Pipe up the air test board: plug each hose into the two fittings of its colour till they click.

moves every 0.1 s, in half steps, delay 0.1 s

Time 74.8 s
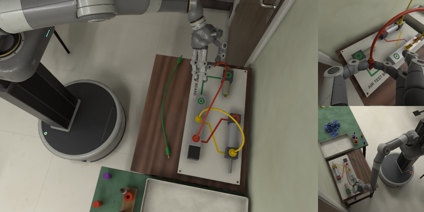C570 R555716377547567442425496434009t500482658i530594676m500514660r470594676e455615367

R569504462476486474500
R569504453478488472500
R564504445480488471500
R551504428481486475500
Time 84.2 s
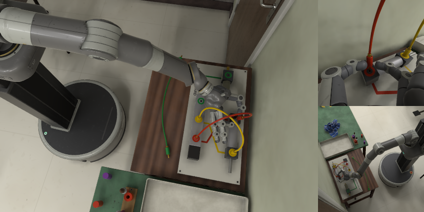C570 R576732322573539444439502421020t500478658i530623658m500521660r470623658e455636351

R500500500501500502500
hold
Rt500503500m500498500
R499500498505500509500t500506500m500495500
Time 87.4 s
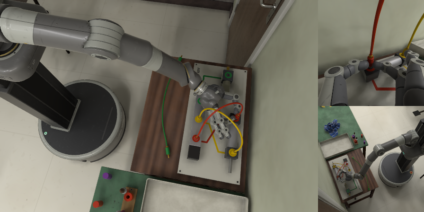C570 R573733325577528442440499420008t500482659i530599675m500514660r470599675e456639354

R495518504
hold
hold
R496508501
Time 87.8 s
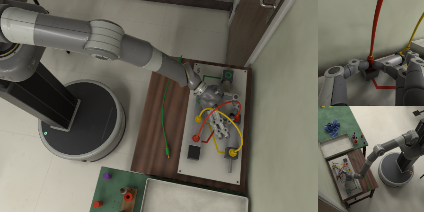C570 R573734325577528442440499420008t500482659i530599675m500514660r470599675e456640354

hold
hold
R496504501t500515489i500499500m500478487
R496502501t500506497m500492497
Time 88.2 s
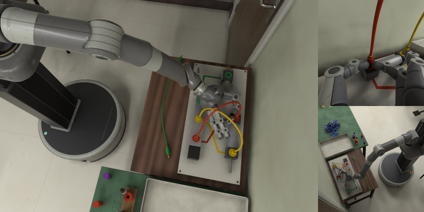C570 R573734325577528442440499420008t500482659i530599675m500514660r470599675e456640354

R496500501t500499500i500501500m500501500
R498496501t500498500i500501500m500502500
R504484499t500496500m500504500
R509470495t500495500m500505500
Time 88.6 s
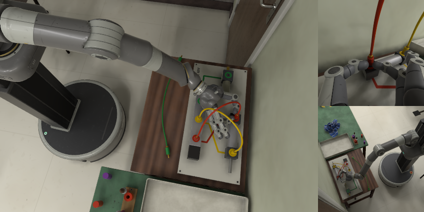C570 R572734325577529443440499420010t500481659i530600675m500515660r470599675e456639354

R513470489t500496499i500512493r500513492
R515478489t500499499i500514491r500519488
R512488492i500513491r500519487
Ri500510492r500512491
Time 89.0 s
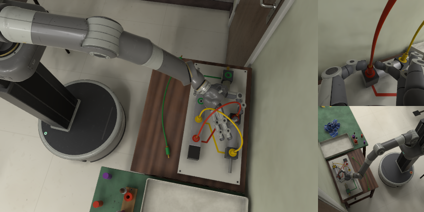C570 R575728323577529442440499420018t500478658i530610669m500519661r470613667e456636353

R500500500i500512490r500506495
Ri500510492r500505496
Rt500505500m500495500r500505495
R496500501t500506500
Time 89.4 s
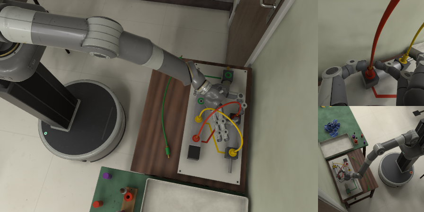C570 R576728323577529442440499420017t500478658i530623658m500519661r470621660e456636353

R493500504i500501499m500494500
Rt500499499m500494499
Rt500500499m500498499
R500500500t500505496i500497503m500491494r500503498
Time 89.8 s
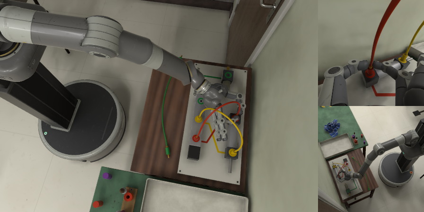C570 R575728324577529442440499420009t500481659i530624657m500513661r470620661e456635353

R501502497t500511494i500493506m500485490r500499501
R503506497t500514492i500493506m500480487r500495504
R501510497t500515492i500492506m500478486r500491507
R499516498t500516491i500492506m500476484r500491507
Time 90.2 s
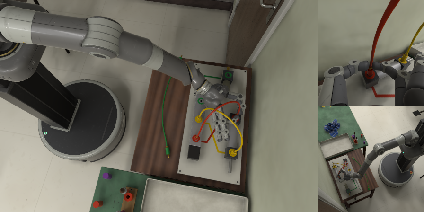C570 R575728323577528442440499420004t500484656i530618662m500511658r470618663e456636353

R497522499t500517490i500492506m500474483r500493505
R496528499i500492505r500495503
R496534499i500492505
R494540500i500492505r500496502
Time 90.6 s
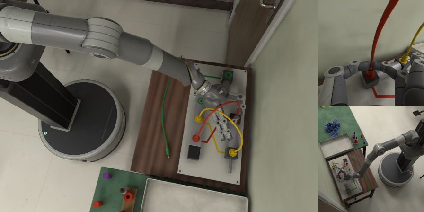C570 R576728323577528442440499420003t500484656i530608669m500510658r470608670e456637353

R492544501i500492505r500494503
R492544501i500493504r500493504
Ri500496502r500493504
hold
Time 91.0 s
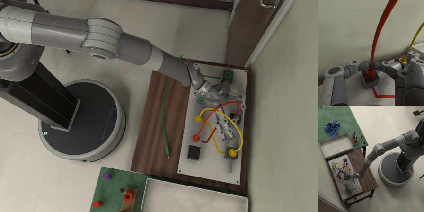C570 R576729323577527442440499420003t500484656i530600675m500511658r470602673e456638354

hold
R495546498i500498500r500498501
R498546494
R499542496i500497501
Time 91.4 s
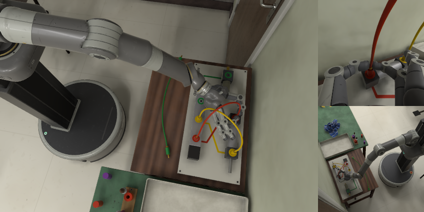C570 R576730322577528442440499420003t500484656i530597675m500511658r470598675e456639353

R493542498
hold
hold
hold
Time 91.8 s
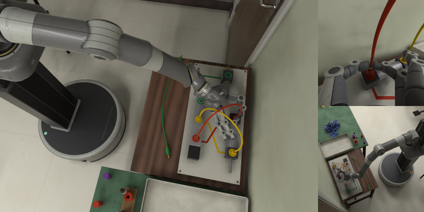C570 R576730322577528443440499420003t500485656i530595676m500511658r470598675e456640353

R496522499501500502500
R498504501
R498498501
R498496501
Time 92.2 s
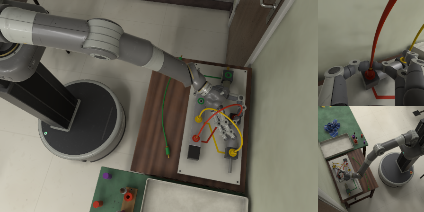C570 R576730322577530443440499420003t500485656i530595676m500510658r470598675e456638353

R500502500
R500508500
R500510500
hold
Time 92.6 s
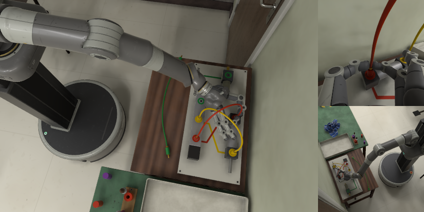C570 R576730322577529443440499420002t500485656i530595676m500510658r470598675e456638353

hold
R498504501t500516491
R498500501t500510494i500507496m500482489r500506496
R498500501t500498500i500517491m500499498r500518488
R495498504t500490503i500523487m500512501r500519488
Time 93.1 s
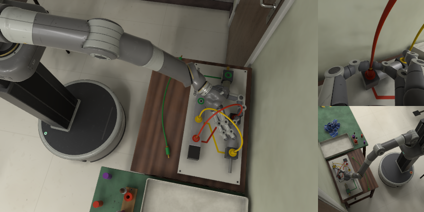C570 R576730323577529443440499420003t500485656i530596675m500511658r470599675e456638353

R486496509t500489503i500520487m500514501r500516489
R477492518t500489503i500514489m500514502r500511491
R468484524t500495500m500506501r500508493
R463482527t500499499m500501500
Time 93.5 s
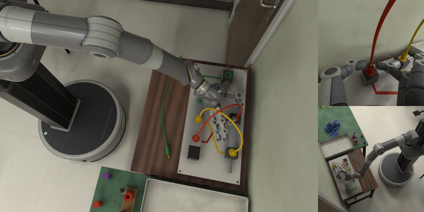C570 R573729325577529443440499420025t500475659i530621660m500523660r470619661e456634353

R476488517i500504496m500499500r500503498
R493496504
hold
R500500500
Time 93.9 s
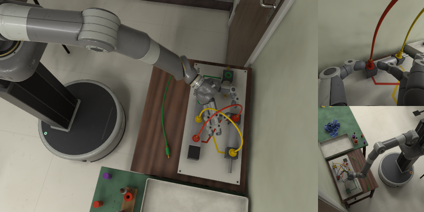C570 R568726329577529443440499420028t500473658i530622660m500525660r470625656e456629353

R499500504
R499500522
R499500540
R499500564e505506526
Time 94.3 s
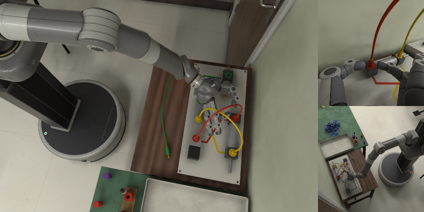C570 R568726330577529443440499420028t500474658i530622660m500524660r470625657e456629354

R497500579e504506530
R492498589504504505500
R489494591505510509500
R483492573510516516500
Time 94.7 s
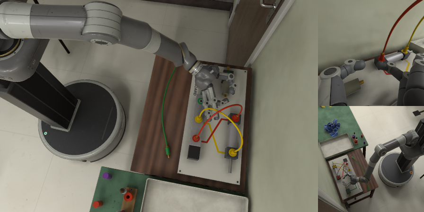C570 R567726347576531442440499420027t500474658i530622660m500524660r470625657e457629361

R479492551515520520500
R480490534518524521500
R478492529518524523500
R478494529520524523500
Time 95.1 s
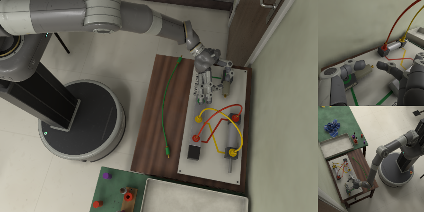C570 R563725359562546436429498430027t500474658i530622660m500524660r470625657e457626368

R477496525522524520500
R476498523523526518500
R476500523523526518500
R477502525522524516500
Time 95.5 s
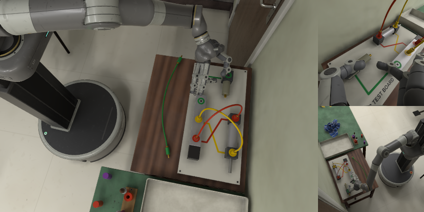C570 R557724365541564435418496443027t500474658i530622660m500524660r470625657e457625369

R478500522524524515500
R477500520524526515500
R477502520525526512500
R476504523525524511500
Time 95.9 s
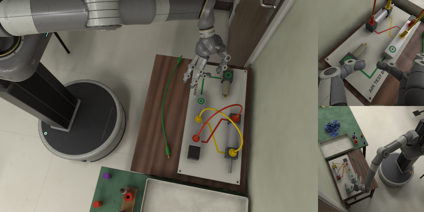C570 R551725371521579442409495459027t500474658i530622660m500524660r470625657e457628369

R477500520525524511500
R477502520527524510500
R477504520526526508500
R477504520526526508500
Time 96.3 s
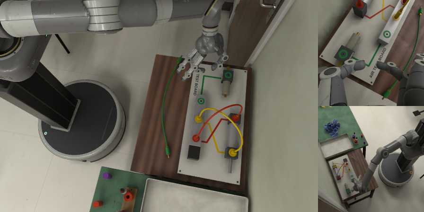C570 R546725376506590457403494476027t500474658i530622660m500524660r470625657e457629368

R479504520528524507500
R479504520527524506500
R479504520527526504500
R479504520527526504500
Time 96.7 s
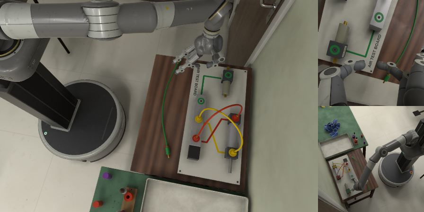C570 R541727381494597476401493493027t500474658i530622660m500524660r470625657e457630363

R479506520528526503500
R479506520528526503500e493504448
R479506520528524501500e486508435
R478508522527524499500e485510431
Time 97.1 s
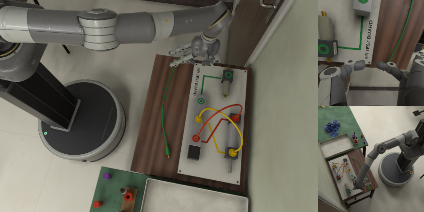C570 R536728387490599497401490512027t500474658i530622660m500524660r470625657e456629353

R479506520527526499500e481510431
R480508522527526497500
R478510522527524497500
R479512524524522496500
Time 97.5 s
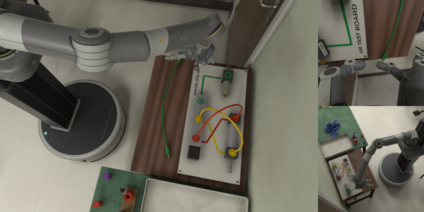C570 R532730392493598519405487529027t500474658i530622660m500524660r470625657e452631339

R479514524520520495500
R479518526514514497500
R482518523510508499500
R490514514
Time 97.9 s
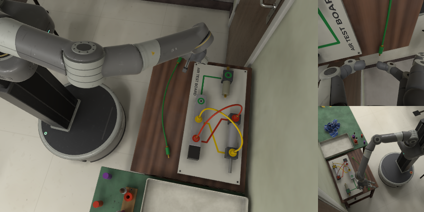C570 R527732398499594533410485541027t500474658i530622660m500524660r470625657e448631329

R495504504502502499500
hold
hold
R481514506i500503497
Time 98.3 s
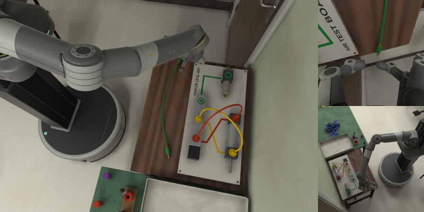C570 R526734400501593536411484542027t500474658i530622660m500524660r470625657e447632328

R463528515500502500500t500503499i500502498m500495498r500498502
R457538517502504499500t500502500i500503497m500498500r500500499
R466540512t500504498i500502498m500493497r500497502
R479542507t500501500i500504496m500500501r500501499
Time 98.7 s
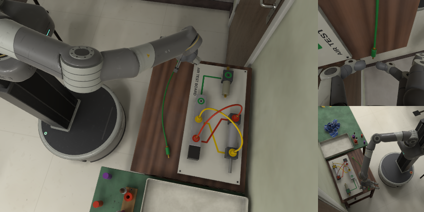C570 R519739402501593536411485544023t500475657i530621661m500522659r470624658e446632326

R492536503t500502499i500503498m500495499r500499501
R498526501t500499501m500503502r500502499
R500518500i500504496
R500508500
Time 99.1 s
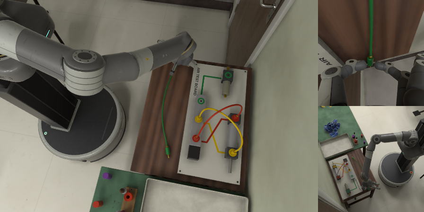C570 R517747403501593536411484544019t500477657i530622660m500519659r470624658e446636326

hold
hold
R500502500t500505500m500496500
R500504500m500495500
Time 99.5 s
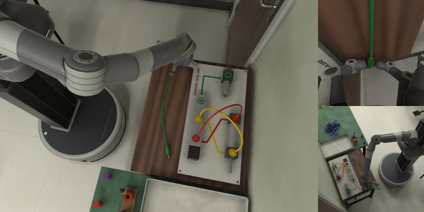C570 R517748403501593536411484544023t500476658i530625657m500522660r470625657e446636326

Rt500505500m500495500
Rt500504500m500495500
Rm500495500
Rt500503500m500495500
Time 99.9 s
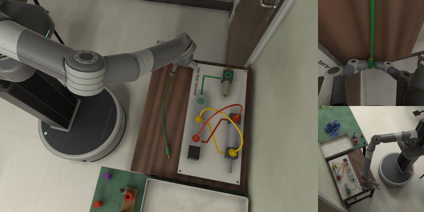C570 R517749403501593536411484544011t500481658i530625657m500516660r470625657e446637326

Rt500501498i500499501m500495497
Rt500508495i500495505m500485491r500496503
Rt500514490i500493506m500476483r500493506
Rt500517489i500493506m500473481r500493506
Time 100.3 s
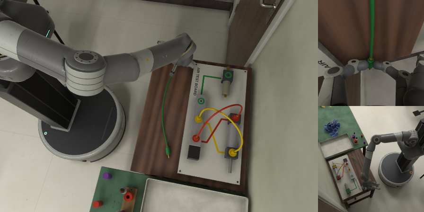C570 R517749403501593536411484544009t500482658i530622659m500514660r470622659e446637326

Rt500517490i500492506m500474483r500492506
Rt500514492i500492506m500479487r500492506
R498500501t500510494i500492506m500484491r500492506
R498498501t500509495i500492505m500486493r500492505
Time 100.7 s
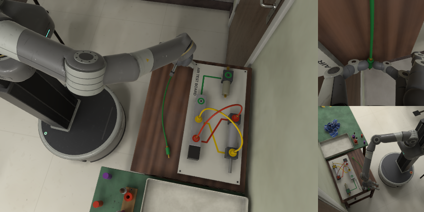C570 R517749403501593536411484544009t500482658i530613667m500514660r470613666e446637326

R500490500i500492505r500492505
R500478500498498501500i500493504r500492505
R496466501494494502500i500493504r500492504
R493460504491488503500
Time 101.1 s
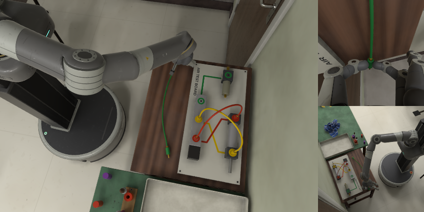C570 R516745403501594535411485543009t500482658i530604672m500514660r470604672e446635326

R492460507485482505500e511474526
R490464508482478508500t500510494i500497501m500485491r500496502e515476537
R486472509479474507500t500512493m500482489r500496502
R486476509477472506500t500514492i500498501m500479487
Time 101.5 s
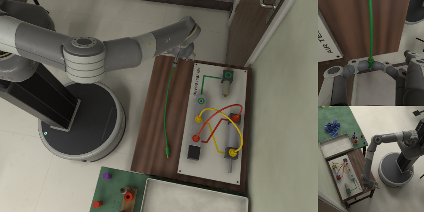C570 R514737404493597524406485531009t500482658i530598675m500514660r470597675e449629331

R485480511475470506500t500515490i500497501m500477485
R485482511474470505500t500517489m500474483
R482486510473472503500t500519488m500472480
R482484510475472502500i500499500
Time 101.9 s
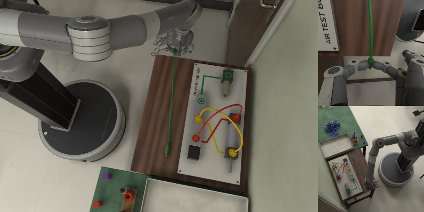C570 R510733406486599503402486512008t500482658i530595676m500514660r470595676e452623343

R480486511475472500500t500517488m500474482r500499500
R482488510474472498500t500516489i500499501m500476484r500498500
R480490511474472498500r500499500
R480490511473472496500t500516490
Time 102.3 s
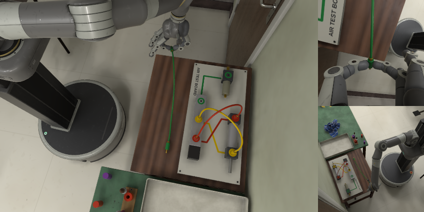C570 R506730408488598482401487493008t500482658i530594676m500514660r470593677e454618355

R478490510475472496500t500514491i500499500m500479487e503486546
R478492510475472494500t500512492i500499500m500481489r500499501
R480492509474472492500t500510493i500499500m500484491
R479492512476472491500m500485491
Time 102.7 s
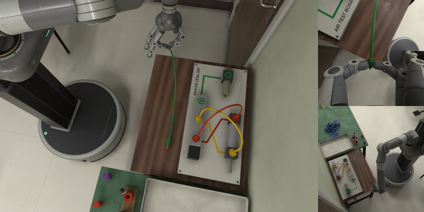C570 R502728409499593462404488475008t500482658i530593677m500514661r470593677e455614365

R479492512476472491500t500510494i500501500r500501500
R477494508475474489500t500509494m500486492r500501499
R477494508477474487500
R480494509478472486500e493488542
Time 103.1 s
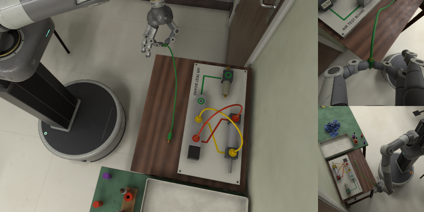C570 R498727411515584447410489457008t500482658i530594677m500514661r470593677e453609376

R481494506478472486500i500500499e494492538
R484494503478474484500r500501500e493492541
R486494503479474482500
R488494502481474481500t500510494i500501500m500485491
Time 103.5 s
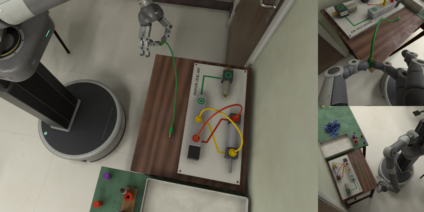C570 R495725412536571440420491441009t500482658i530593676m500514661r470594676e452607384

R494494500481474481500t500509494m500486492
R502492495483474481500
R515492489484474478500e496504520
R532492481484474478500
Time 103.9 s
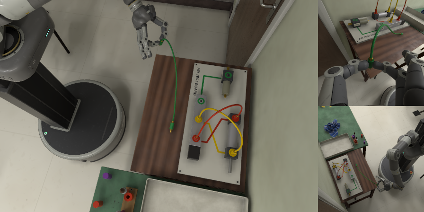C570 R495723412558556441433493426009t500482658i530595676m500514661r470595676e450605393

R555492471487474479500t500510494m500485491
R578490461488476479500t500509494m500486492e509512478
R590492453492480482500t500511493m500483490e514516459
R596492453495484487500t500513492m500481488e514514453
